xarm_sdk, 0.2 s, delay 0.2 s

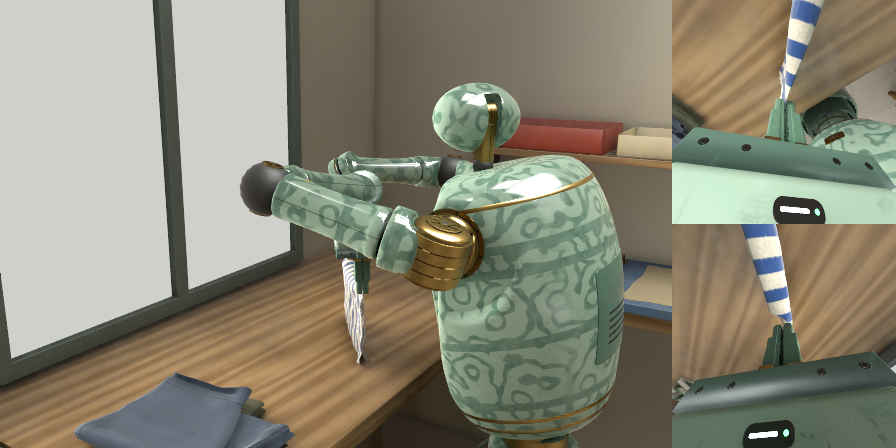R 550 -194 175, 0 -1 -100, 78 63 0, 2. L 384 13 176, -2 -1 -100, -78 -62 2, 2. Base. Camera -349 1257 685, 52 -82 -25, -84 -54 -1
right.set_servo_cartesian([549.9, -194.2, 174.9, -179.8, 0.2, 128.7])
right.set_gripper_position(17)
left.set_servo_cartesian([383.8, 12.7, 176.1, 179.0, 0.3, -51.5])
left.set_gripper_position(19)
base.move(0.0, 0.0, 0.0)

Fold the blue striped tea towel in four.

right.set_servo_cartesian([584.8, -167.0, 139.1, -177.0, 0.2, 128.5])
right.set_gripper_position(0)
left.set_servo_cartesian([418.6, 40.3, 139.8, 176.5, 0.1, -51.5])
left.set_gripper_position(0)
base.move(-0.1, -0.2, 0.0)
